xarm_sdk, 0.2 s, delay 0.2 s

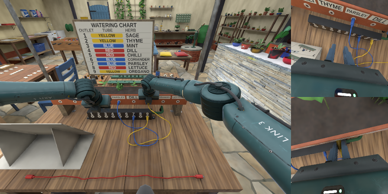R 677 -20 143, 43 -1 -90, -1 -100 1, 13. L 556 209 194, 50 0 -87, 0 -100 0, 25. Base. Head 0 35. Camera 113 -1 581, 82 0 -58, 0 -100 0
right.set_servo_cartesian([677.2, -20.3, 143.5, 179.6, -25.4, -0.2])
right.set_gripper_position(103)
left.set_servo_cartesian([556.2, 209.3, 194.4, 179.9, -29.9, 0.1])
left.set_gripper_position(195)
base.move(0.0, 0.0, 0.0)
head.move(-0.1, 35.4)

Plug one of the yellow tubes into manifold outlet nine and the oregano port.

right.set_servo_cartesian([692.2, -20.3, 143.9, 180.0, -27.4, -0.2])
right.set_gripper_position(2)
left.set_servo_cartesian([559.0, 209.8, 192.2, 179.9, -29.7, 0.1])
base.move(0.2, 0.0, 0.0)
